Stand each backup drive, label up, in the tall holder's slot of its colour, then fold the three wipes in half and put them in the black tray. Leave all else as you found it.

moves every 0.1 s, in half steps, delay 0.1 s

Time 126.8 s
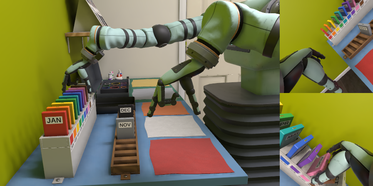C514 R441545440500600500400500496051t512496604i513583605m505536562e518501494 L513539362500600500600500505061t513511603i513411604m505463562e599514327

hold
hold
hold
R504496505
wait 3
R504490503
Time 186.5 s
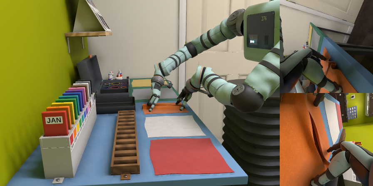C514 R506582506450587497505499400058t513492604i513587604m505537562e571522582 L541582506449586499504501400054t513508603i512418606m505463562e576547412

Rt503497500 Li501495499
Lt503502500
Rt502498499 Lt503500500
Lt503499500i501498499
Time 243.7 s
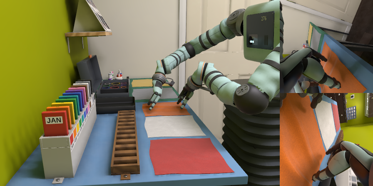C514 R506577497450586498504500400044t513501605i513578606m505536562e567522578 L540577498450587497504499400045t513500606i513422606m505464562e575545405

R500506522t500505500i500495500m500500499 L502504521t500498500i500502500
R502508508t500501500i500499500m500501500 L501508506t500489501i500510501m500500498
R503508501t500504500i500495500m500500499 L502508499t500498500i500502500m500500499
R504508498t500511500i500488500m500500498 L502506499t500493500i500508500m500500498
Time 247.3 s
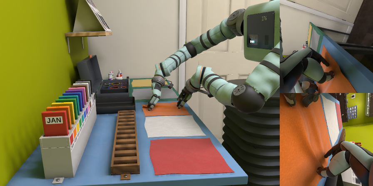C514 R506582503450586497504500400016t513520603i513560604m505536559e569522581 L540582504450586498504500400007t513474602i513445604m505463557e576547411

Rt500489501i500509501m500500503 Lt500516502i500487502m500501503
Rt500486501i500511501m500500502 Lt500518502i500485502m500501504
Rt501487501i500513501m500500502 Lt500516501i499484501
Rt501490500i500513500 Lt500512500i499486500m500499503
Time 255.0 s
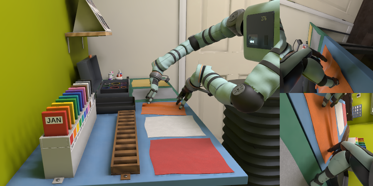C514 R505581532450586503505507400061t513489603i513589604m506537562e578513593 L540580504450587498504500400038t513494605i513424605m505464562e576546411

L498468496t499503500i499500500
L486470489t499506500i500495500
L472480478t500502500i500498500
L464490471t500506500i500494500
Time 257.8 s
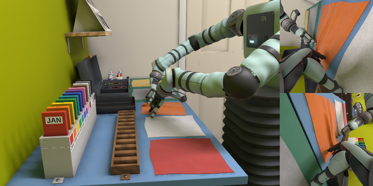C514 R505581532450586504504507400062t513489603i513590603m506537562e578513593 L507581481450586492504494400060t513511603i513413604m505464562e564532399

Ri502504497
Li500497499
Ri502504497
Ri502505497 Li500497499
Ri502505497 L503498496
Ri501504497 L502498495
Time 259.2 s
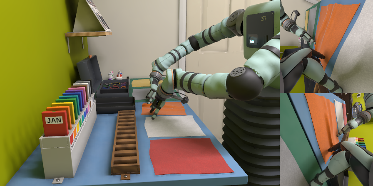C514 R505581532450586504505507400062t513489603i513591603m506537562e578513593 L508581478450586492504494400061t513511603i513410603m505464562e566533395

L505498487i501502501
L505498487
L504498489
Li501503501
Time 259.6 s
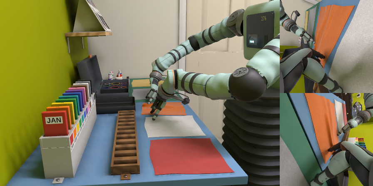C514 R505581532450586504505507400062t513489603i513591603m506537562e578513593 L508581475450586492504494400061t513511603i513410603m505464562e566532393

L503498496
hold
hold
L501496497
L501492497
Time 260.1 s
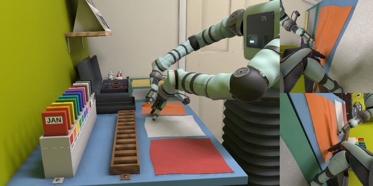C514 R505581532450586504505507400062t513489603i513591603m506537562e578513593 L508581475450586493504494400061t513511603i513411604m505464562e567532393

L500486500i500502501
L500482504i499500500
L499486512i499499500
L498492519
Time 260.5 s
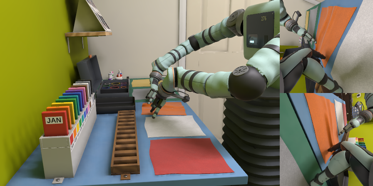C514 R505581532450586504505507400062t513489603i513591603m506537562e578513593 L508579475450586492504493400060t513511603i513412604m505464562e566531393

L497494521
L496496520
L497502517
L499508512
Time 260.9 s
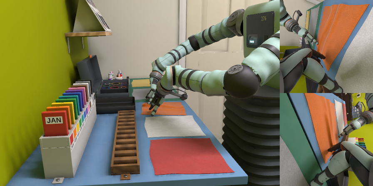C514 R505581532450586504505507400062t513489603i513591603m506537562e578513593 L507579480450586492504493400060t513511603i513411604m505464562e564531397

L501510506
L501510502
L502506499
L501502497
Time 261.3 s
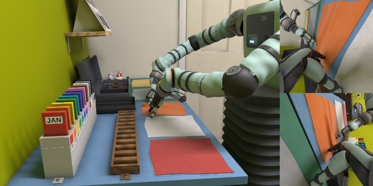C514 R505581532450586504505507400062t513489603i513591603m506537562e578513593 L507581482450586492504494400060t513511603i513412604m505464562e564532399

Ri501504498 L501502497i501499500
hold
hold
L500502496
L502502495
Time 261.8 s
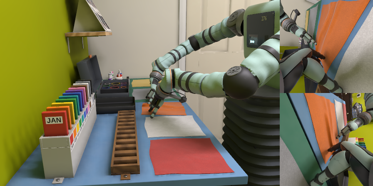C514 R505581532450586504505507400062t513489603i513591603m506537562e578513593 L507581482450586493504494400060t513511603i512411604m505464562e564532399

L503500492
L504500489i502500500
L504500489
Ri501503498 L505500488i503502501
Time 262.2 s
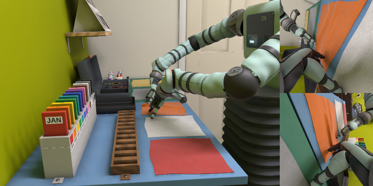C514 R505581532450586503505507400062t513489603i513591603m506537562e578513593 L507582481450586493504494400062t513511603i512409603m505464562e565533398

Ri501503498 L505500487i503502501
Ri501503498 L503500488
Ri501503498 L503500488
Ri501503498 L503500488
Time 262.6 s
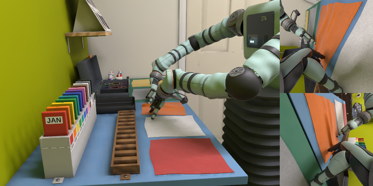C514 R505581532450586504505507400062t513489603i513591603m506537562e578513593 L507582479450586493504494400061t513511603i513410604m505464562e565533397

Ri501503498 L503500488i502502501
Ri501503498 L504500489
Ri501503498 L504500489
Ri501503498
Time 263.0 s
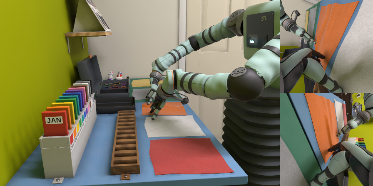C514 R505581532450586503505507400062t513489603i513591603m506537562e578513593 L508582477450586493504494400061t513511603i513410604m505464562e566533395

Ri501503498
Ri501503498 L502500495
Ri501503498 Li501503501
Ri501503498 L502500495
Ri501503498
R501494497i501503498 L502494495
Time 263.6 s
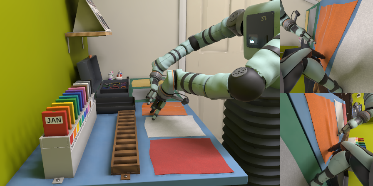C514 R505581532450586504505507400062t513489603i513591603m506537562e578513593 L508582477450586493504494400060t513511603i513411604m505464562e566533394

R501490497i501503498 L502488495
R502482499i501503498 L501478497
R502476499i499500500 L503466501i500497499
R503470496500502496500i499499500 L513462509499500494500
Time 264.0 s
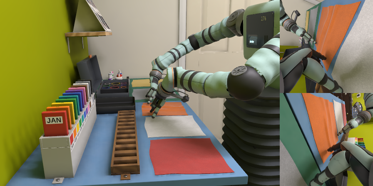C514 R505579532450586504505507400062t513489603i514591603m506537562e578512594 L508578476450586492504494400058t513511603i514416606m505464562e565531394

R502466490500502491500i499499500 L527466518501502488500i499495498
R500470478499504485500 L536478529503502483500
R500478464497506479500 L542490535504502480500
R499486458496506478500 L543494537503504479500
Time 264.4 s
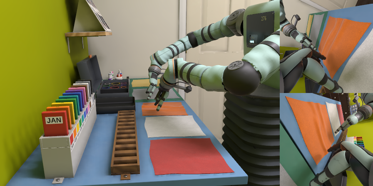C514 R505573529458591504503506400061t513489603i513589603m506537562e576509593 L514573482459591494503494400059t513511603i513414605m505464562e563528395

R500492455498504477500 L544496536503504479500
R500494455498504477500 L544496536503504479500
R499494453496506478500 L544496536502504477500
R502496454496506478500 L544496536502504477500
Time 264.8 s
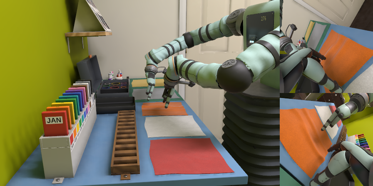C514 R505573519475597503500503400061t513489603i513589603m506537562e568509587 L524573490474596496499496400059t513511603i513414605m505464562e561528400

R503496456498504479500 L545496538505504478500
R499496458499504480500 L542496535504504480500
R499496462497504481500 L540496532504502480500
R501496470497504484500 L534496528503502483500
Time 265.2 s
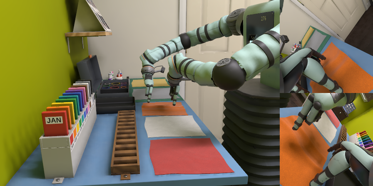C514 R505573510491600502496501400061t513489603i513589603m506537562e561510579 L533573498490599499496498400059t513511603i513414605m505464562e560528407

R501496475499504489500 L527496523503502488500
R503496483499502494500 L520496514502502490500
R503496488498502496500 L514496506
L508496503
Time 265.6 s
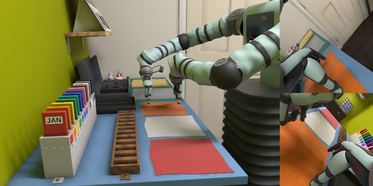C514 R505573506499600500494500400061t513489603i513589603m506537562e558510575 L539573503499600500494500400059t513511603i513414605m505464562e560528411

hold
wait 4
L503498496
hold
hold
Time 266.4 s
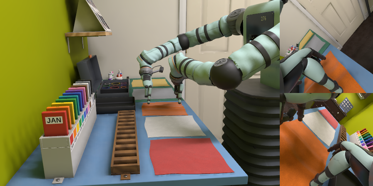C514 R505573505500600500494500400061t513489603i513589603m506537562e558511574 L539573503499600500494500400059t513511603i513414605m505464562e560528411

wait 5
Li501496499m499499508
Li503496499m498490527
Li504497499m498465540
Li504499500m499454534
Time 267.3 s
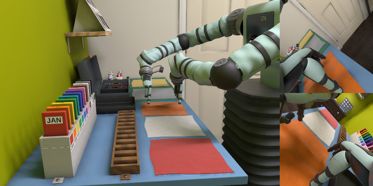C514 R505573505500600500494500400061t513489603i513589603m506537562e558511574 L539573503499600500494500400062t513511603i515412604m504461580e560528411

Lm500458517
Lm500474503
hold
hold
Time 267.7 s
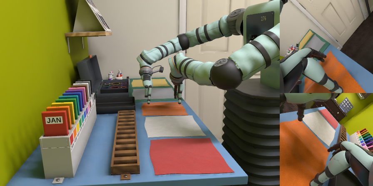C514 R505573505500600500494500400061t513489603i513589603m506537562e558511574 L539573503499600500494500400081t513511603i518411604m503414606e560528411

Lm500498500
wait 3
Ri501500500m499500507
Ri503500501m498508525
Ri504500501m498531540
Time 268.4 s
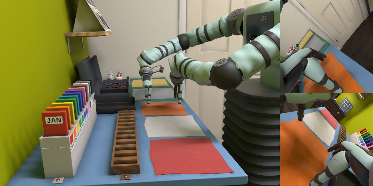C514 R505573505500600500494500400061t513489603i513589603m505536566e558511574 L539573503499600500494500400081t513511603i518411604m503410605e560528411

Ri504500501m498550535
Rm500540519
Rm501528503
hold
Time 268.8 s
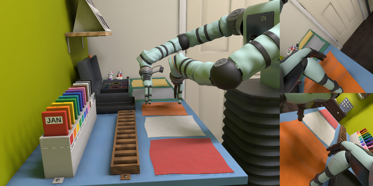C514 R505573505500600500494500400081t513489603i518589604m503581606e558511574 L539573503499600500494500400081t513511603i518411604m503410605e560528411

hold
Rt500501500i500499500m500502500 Lt500499500m500501500
hold
R502498499t500503501i500498501m500498501 Lt500498501i500502501m500503500
R502500499t500502501m500498500 L502500499
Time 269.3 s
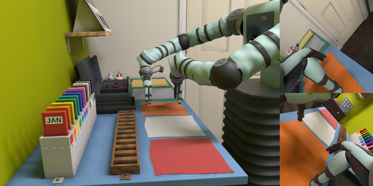C514 R505573505500600500494500400081t513490603i518588604m504589605e558511574 L539573503499600500494500400081t513510603i518411604m503411605e560528411

R504502498t500505501i500495501m500495500 L502502499t500495501i500504501m500504500
R503504496t500504501i500497501m499500500 L503504496t500495501i500502500m501500500
R501504497t500509502i500495501m500499500 L503504496t500490502i500504501m500502500
R502504499t500503500i500497500m500496500 L502506499t500496500i500503500m500504500
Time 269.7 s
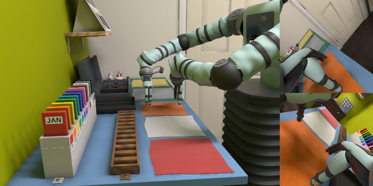C514 R505574505500600500494500400078t513494605i518584606m504585605e558511574 L539574503499600500494500400078t513505604i518415605m503414605e560529411

R504506498t500508500i500492500m500490500 L502508499t500492500i500508500m500510500
R504508498t500507499i500491499m500488500 L504508498i500508500m500508500
R502506499t500503500i500499500m500499500 L504506498i500503500m500502500
R502504499t500498500i500502500m500499500 L502504499t500501500m500501500
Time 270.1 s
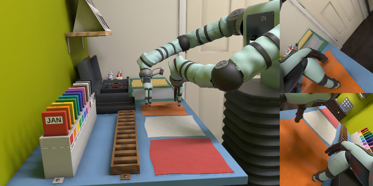C514 R505576505500600500494500400062t513503605i517576606m503578605e558512574 L539576503499600500494500400062t513497605i518423606m504422605e561530411

R503504496t500502500i500498500m500495500 L502504499t500497500i500504500m500506500
R501504497t500506500i500490500m500492500 L504504498i500510500m500511500
R502502499t500509500m500495500 Lm500505500
Rt500502500i500497500m500495500 L501498497t500497500i500503500m500505500
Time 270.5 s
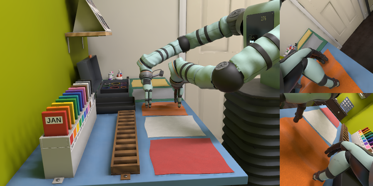C514 R505578505500600500494500400056t513505605i517573606m503573605e558514573 L540578503499600500494500400055t513495605i518427606m504427605e561531412

Rt499502500i500498500 Lt500497500i500502500
Rt499502500 Lm500503500
Ri500498500m500498500 Lt500497500i500502500m500502500
Lt500497500
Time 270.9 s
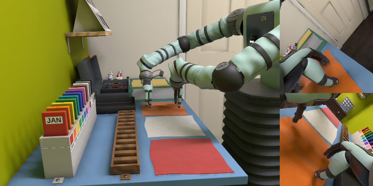C514 R505578505500600500494500400045t512510605i517568606m504568605e558514573 L539578503499600500494500400046t513491605i518432606m504432605e561531412

L502498499i500502500m500502500
Rt501507499i500494499m500497499 Lt500492499i500506499m500504499
Rt500502500i500499500m500499500 L504498498t500500499i500501500m500501500
Lt499500500i500499500m500499500
R502498499t500498500 L501498497t500502500i500497500
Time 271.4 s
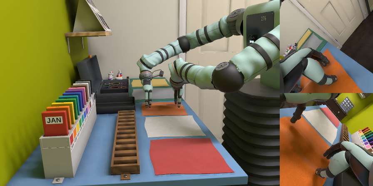C514 R505578505500600500494500400038t513514605i517564605m504566605e558514573 L539578503499600500494500400037t513486604i518437605m504435605e561531412

R502502499i500501500 L501502497
R504506498 L504506498
R504506498 L504506498
R503506496 L502506499
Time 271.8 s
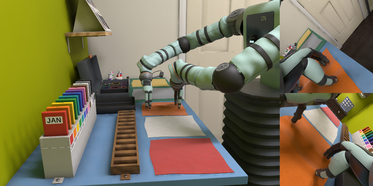C514 R505579505500600500494500400042t513512605i517566606m504566605e558514573 L539579503499600500494500400042t513488604i518434605m504433605e562531412

R501506497 L502506499
R502506499 L502506499
R504506498e495500494 L502506499
R504504498 L504504498
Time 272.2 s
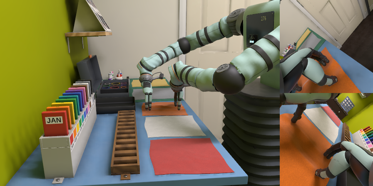C514 R505581505500600500494500400041t513512605i517566606m504566605e559516572 L539581503499600500494500400041t513488604i518434605m504433605e562532412

L503502496499500498500
Ri501501500m500501500
hold
hold
R502500499502498499500
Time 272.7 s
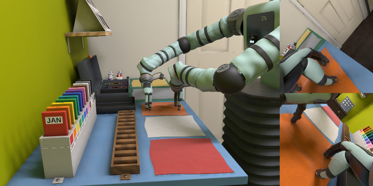C514 R505581505499600500494500400042t513512605i517566605m503566605e558515572 L539581503500600500494500400042t513488604i518434605m504433605e562532412

Rt500503500i500498500m500498500 Lt500497500i500502500m500502500
Rt500505500i500495500m500495500 Lt500495500i500505500m500505500
hold
Rt500505500i500495500m500495500 Lt500495500m500505500
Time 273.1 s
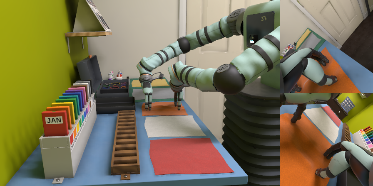C514 R505581505500600500494500400038t513514605i517565605m503564605e558515572 L539581503500600500494500400039t513486604i517434605m504435605e562532412

Rt500505500i500494500m500495500 L501500497t500495500i500505500m500505500
Rt500505500m500495500 Lm500505500
Rt500505500i500498500m500495500 Lt500496500i500505500m500505500
Rt500505500m500495500 Lt500496500i500506500m500505500
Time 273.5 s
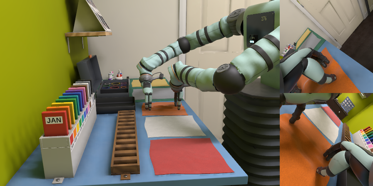C514 R505581505500600500494500400030t513518605i517564606m503559605e558515572 L539581503500600500494500400032t513482604i517436606m504440605e562532412

Rt500506499m500495500 Lt500496500m500505500
Rm500495500 Lt500496500i500504500m500505500
Rt500506499m500495500 Lt500495500i500501499m500505500
Rm500495500 Lm500505500
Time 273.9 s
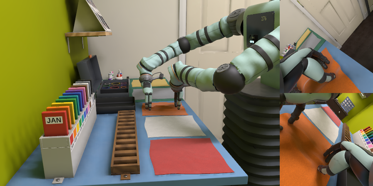C514 R505581505500600500494500400023t513524604i517565606m503553605e558515572 L539581503500600500494500400024t513479605i518437606m504446605e562532412

Rm500495500 Lt500496500m500505500
Rt500502501m500495500 Lt500495500m500505500
Rt500502501m500494500 Lt500495500i500499501m500506500
Rt500503500m500494499 Lt500494500m500506500
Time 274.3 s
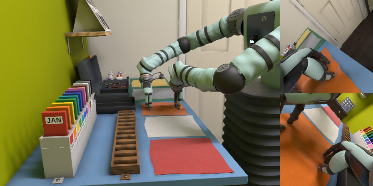C514 R505581505500600500494500400017t513526605i517564606m503548606e558515572 L539581503500600500494500400019t513476605i518438605m504451606e562532412

Rt500505499m500499499 Lt500493499i500499500m500506499
Rt500506500 L502502499t500494499m500501499
Rt500504500 Lt500494500
Rt500504500
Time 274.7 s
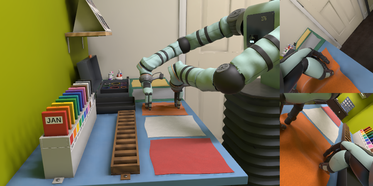C514 R505581505500600500494500400012t513531605i517564606m503547605e558515572 L539581503500600500494500400012t513470605i518437605m503453606e562532413

Rt500505500 Lt500495500
Rt500506499 Lt500493499
Rt500505499 Lt500494498i500503500m500502499
Rt500510497i500493499m500497499 Lt501486495i500508499m500506498
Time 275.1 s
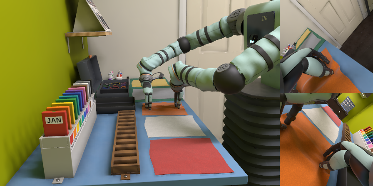C514 R505581505500600500494500400011t513532605i517563606m503547605e558515572 L539581503500600500494500400010t513467606i518437605m503452606e562532412

Rt501517493i500488497m500494498 Lt502479491i500513498m500508497
Rt502521490i500485496m501492497 Lt502479490i500512497m501509496
R502500499t502517492i500489497 Lt502483492
hold
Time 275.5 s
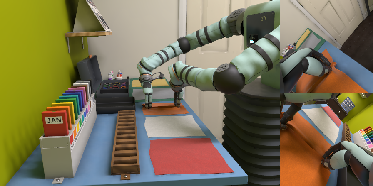C514 R505581505500600500494500400000t514541602i517553603m504546605e558515572 L539581503500600500494500400000t514458602i518446604m503452605e562532413

Rt501513494
hold
hold
R502496499 L503498496
R502490499 L503492496
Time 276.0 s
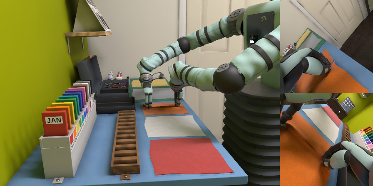C514 R505581505500600500494500400000t514542602i518553604m504547605e558515572 L539581503500600500494500400000t514456602i518446604m504453605e562532412

R502482499m500492496 L501486497
R502476499t500513493 L501478497
R502472499 L504472498m500507497
R504470498 L505470497
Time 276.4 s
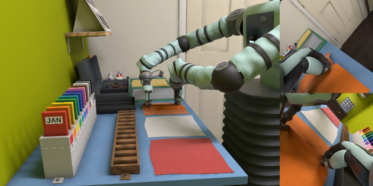C514 R505578505500600500494500400000t515542602i518554604m504546605e558513573 L539578503500600500494500400000t515454601i518447603m504455605e561531412

R504468498 L504468498
R501464497 L502466499m500507497
R499464498 L502464499
R501464497 L503464501500498500500
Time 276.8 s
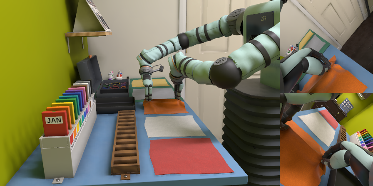C514 R505571505500600500494500400000t515542602i518554604m504546605e558510574 L539571503500600500494500400000t514454601i518447604m504456605e559528411

R503462496500498500500 L503462501
R503462496 L504462498500498500500
R503462496500496500500 L504462498i499505499e495490498
R501462497 L503462501502498499500e494490501
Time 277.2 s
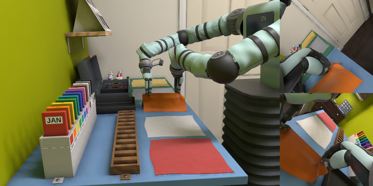C514 R505563505500600500496500400000t515542602i518554604m504546605e557506576 L539563503499600500496500400000t514454601i518447604m504457605e557523410

R501464497500498500500 L503464501502496499500
R501464497500498500500 L502466499t500490495i500506498m500506497
R501466497500498500500 L502468499500498500500
R503470496 L504470500
